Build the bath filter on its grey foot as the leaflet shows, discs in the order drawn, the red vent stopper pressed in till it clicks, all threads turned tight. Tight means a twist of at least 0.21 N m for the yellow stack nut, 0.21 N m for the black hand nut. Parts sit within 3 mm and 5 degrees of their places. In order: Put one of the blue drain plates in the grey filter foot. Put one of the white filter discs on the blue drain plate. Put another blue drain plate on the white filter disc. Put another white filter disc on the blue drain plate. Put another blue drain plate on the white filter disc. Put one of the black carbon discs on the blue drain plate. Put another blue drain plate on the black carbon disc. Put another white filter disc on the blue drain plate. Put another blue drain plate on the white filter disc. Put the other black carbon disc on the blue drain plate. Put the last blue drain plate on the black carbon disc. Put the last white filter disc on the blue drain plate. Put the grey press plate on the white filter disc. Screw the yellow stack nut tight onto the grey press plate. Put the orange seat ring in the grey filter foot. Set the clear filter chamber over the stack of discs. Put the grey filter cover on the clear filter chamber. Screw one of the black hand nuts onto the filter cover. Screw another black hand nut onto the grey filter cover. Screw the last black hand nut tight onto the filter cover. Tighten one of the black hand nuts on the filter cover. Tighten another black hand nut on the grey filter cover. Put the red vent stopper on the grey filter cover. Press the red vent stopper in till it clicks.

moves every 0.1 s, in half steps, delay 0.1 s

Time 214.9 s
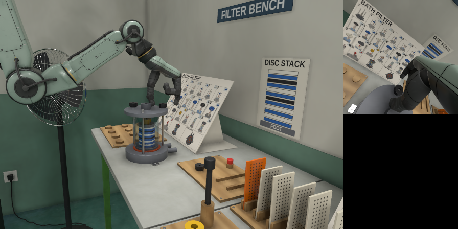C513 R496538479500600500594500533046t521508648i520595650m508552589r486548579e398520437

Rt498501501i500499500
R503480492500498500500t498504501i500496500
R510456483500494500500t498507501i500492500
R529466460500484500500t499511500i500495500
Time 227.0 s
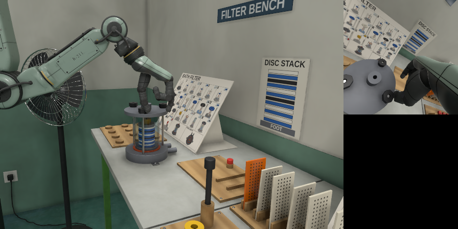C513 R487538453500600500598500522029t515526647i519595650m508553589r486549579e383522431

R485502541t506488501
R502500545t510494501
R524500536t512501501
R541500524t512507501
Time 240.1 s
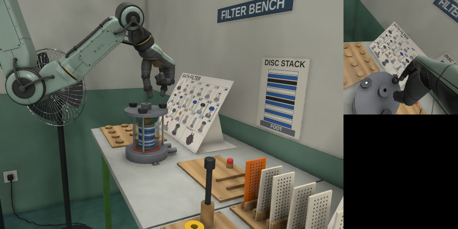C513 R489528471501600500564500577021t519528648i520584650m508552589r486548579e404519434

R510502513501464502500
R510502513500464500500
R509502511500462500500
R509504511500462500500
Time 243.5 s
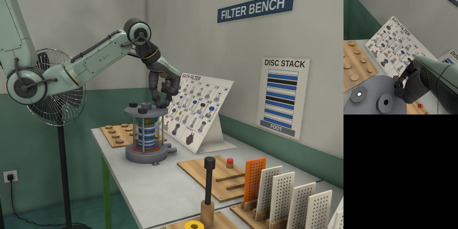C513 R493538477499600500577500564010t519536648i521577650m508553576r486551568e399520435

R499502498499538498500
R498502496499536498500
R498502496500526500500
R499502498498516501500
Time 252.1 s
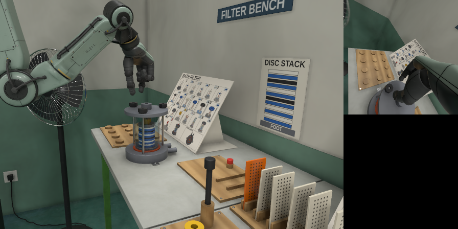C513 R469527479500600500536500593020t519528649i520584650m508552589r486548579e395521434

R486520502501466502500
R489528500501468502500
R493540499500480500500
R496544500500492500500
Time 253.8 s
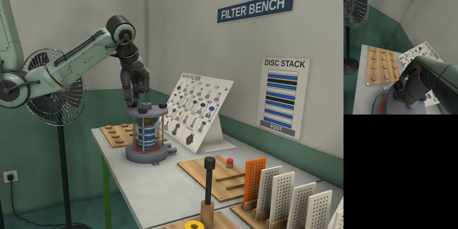C513 R466537479500600500526500597020t519528649i520584650m508552589r486548579e390521433

Rt500502500i500498500
Rt500506500i500495500
R500502500t500509500i501492500
R500504500t500510500i501490500
Rt501507498i501492498m500500499r500500499
R499504498t502519493i503480493m500500497r500500497
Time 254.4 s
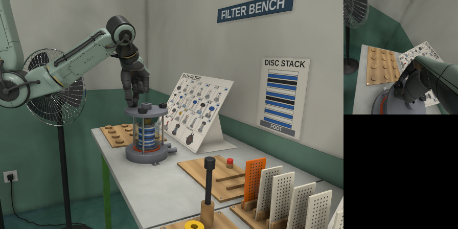C513 R466538479500600500526500597011t519535649i521579651m508552589r486548579e390521433

R499506498500502500500t504531487i506468486m500500496r500500496
R499502498500514500500t504533486i506466485m500500496
R497502499498526501500t503534486i504464485m500500496r500500497
R494502500498532501500m500500496r500500497
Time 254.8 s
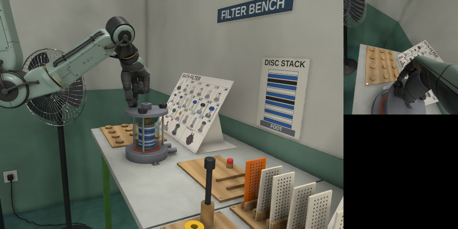C513 R467538479500600500534500594008t521537648i526578650m508552585r486548575e387522432

R496502500500532500500t505533487m500500496r500500497
R499502498500532500500m500500496r500501497
R501502497500534500500t510533487i503465485m500500496r500501497
R501502497500534500500
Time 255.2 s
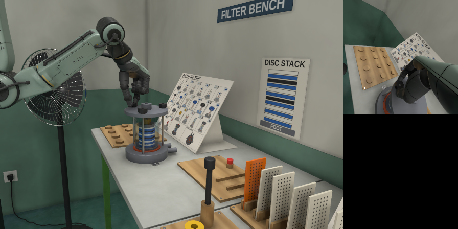C513 R466538479499600500555500583008t514538647i525577650m508552580r486549572e380522431

R501502497499534498500t514534486m500501497r500501497
R502502495499534498500
R503500497501492502500t519534487i504467486r500501498
Rt521534487m500501499r500502499
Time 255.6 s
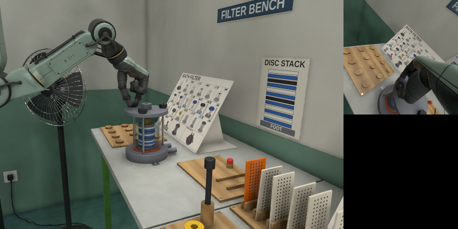C513 R465538480500600501570500571007t508538646i523577650m508553576r486550568e378522430

R503500497500494500500t521534486
hold
Rt519535485
Rt514523492i501476491
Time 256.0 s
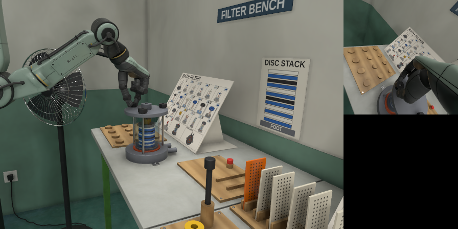C513 R466538480499600501564500577008t512538647i524577650m508554576r486552568e379522430

R502502499t504505499i500494499
Rt500499500i500501500
hold
R499500498t501500500i500501500
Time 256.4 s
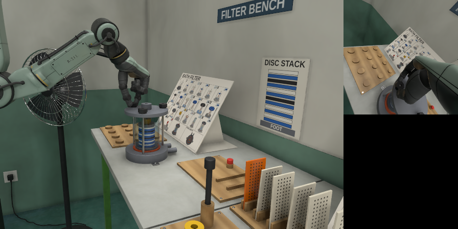C513 R466538480499600501564500577011t511536647i524578650m508554576r486552568e379522430

Rt501499500
R500498500t501497500i500503500
R500496500t504491501i498506500m500499505r500498504
R504488498t505497501i498503500m500499506r500498505
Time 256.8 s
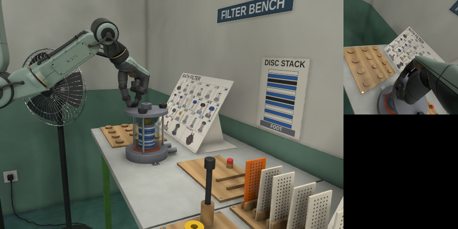C513 R466538480499600501565500576014t512534647i524581650m508554576r486552568e379522430

R515468494500504500500t505500501i498499500m500499508r500498507
R533454486500510500500t504503501i498497500m500500507r500499506
R561462474500518500500t503502500i499497500m500500506r500499506
R585484464498526501500t502501500i499498500m500500503
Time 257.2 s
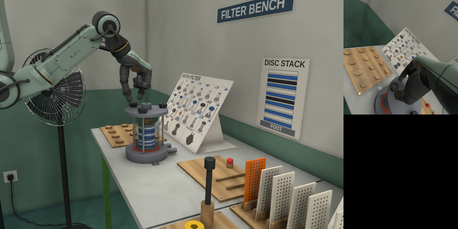C513 R471531477500600501569500573016t518532649i521581650m508553585r486549576e388522432

R594504460498528501500m500500502r500499503
R593518459499528498500i499499500m500500502
R591526459499530498500
R590532460499530498500m500500502
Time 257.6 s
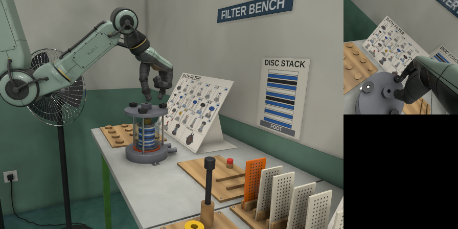C513 R491532468499600501583501556014t519533649i521580650m508553588r486548579e399520434

R590534462499528498500
R590536462498528496500
R590536462498528496500
R588536461498528496500
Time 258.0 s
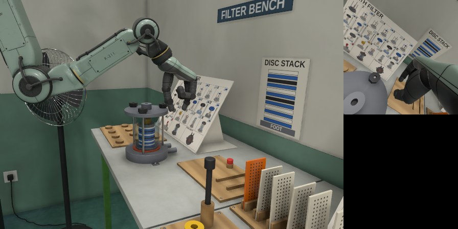C513 R511540459498600501593501537014t519533649i520580650m508553590r486548579e410517434

R586538462498528496500
R586542462498526496500
R587546464499526498500
R583552465499526498500
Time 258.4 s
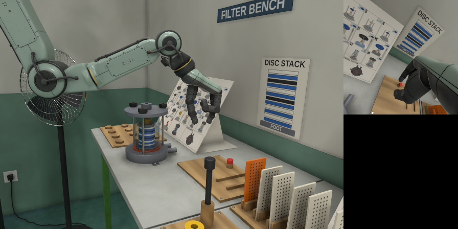C513 R531549450499600501598501517014t519533648i520580650m508553590r486548579e422513433

R576560468498524496500
R565564473498520496500
R542562482498514496500
R522552491498508496500
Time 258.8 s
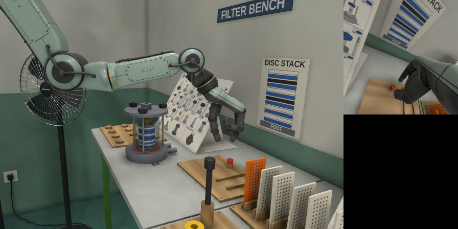C513 R546562443498600501600502501014t519533648i520580650m508553590r486548580e432507433

R506530498
hold
hold
hold
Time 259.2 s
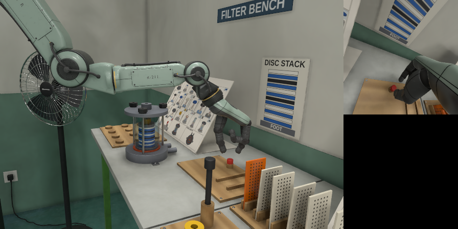C513 R548567443499600500600501499014t519533648i520580650m508553590r486548580e432507433

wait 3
R501500502
hold
hold
R500516500
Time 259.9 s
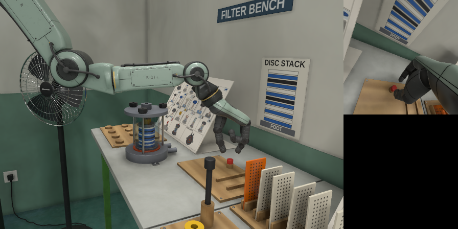C513 R548567443500600500600500499014t519533648i520580650m508553590r486548580e432507433

R499532498499498498500
R499536498
R500530500t500501500i500497500
R500518500t501504500i501494500
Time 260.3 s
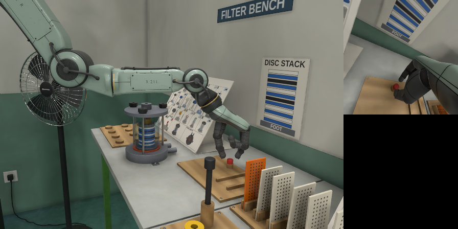C513 R548574443500600500600500499014t519533648i520580650m508553590r486548580e432507433

R500508500
R500502500t501504500i501495500
R500502500t500504500i500497500
hold
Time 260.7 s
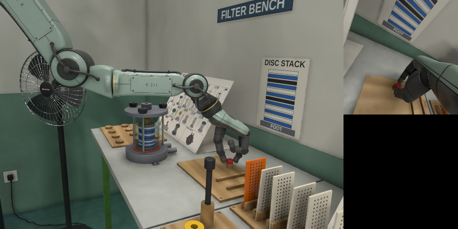C513 R548575443500600500600500499007t520537648i521574651m508553590r486548580e433507433

R500502500i500496499
Rt501508497i502489496m500500497r500501498
R500496500t502515495i503483494m500499496r500500496
R496470502
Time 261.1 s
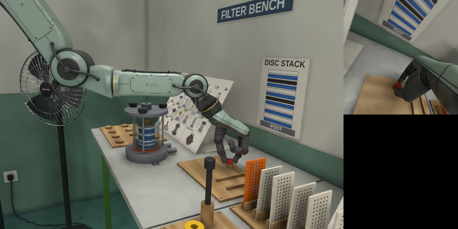C513 R548575443500600500600500499005t520538648i522571650m508553587r486549578e433507433

R491442504t502517495i503483494m500500496r500500496
R470430511500502500500m500500496r500500497
R449428519m500500496r500500497
R437432525501504502500i502483494m500500496r500501497
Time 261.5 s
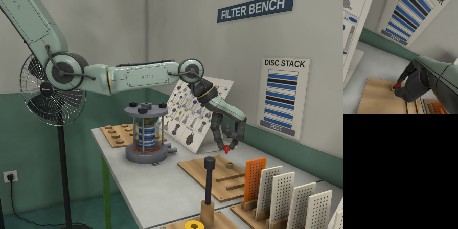C513 R542561445501600500600499498004t519539648i523571650m508552583r486548573e426511434

R427436528
R422442531499504503500m500500496r500501497
R418444532499504503500
R416446533499504503500m500501497r500501497
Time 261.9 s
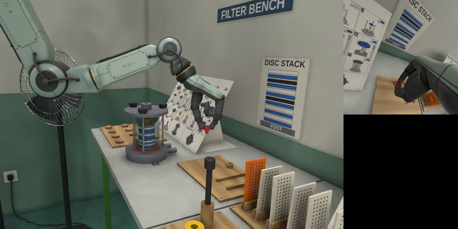C513 R525547452501600500600499495004t519538648i522571650m508552578r486550570e413516436

R414448534501504502500
R414450534502504504500
R414450534500504504500m500501499r500501499
R414452534499504503500
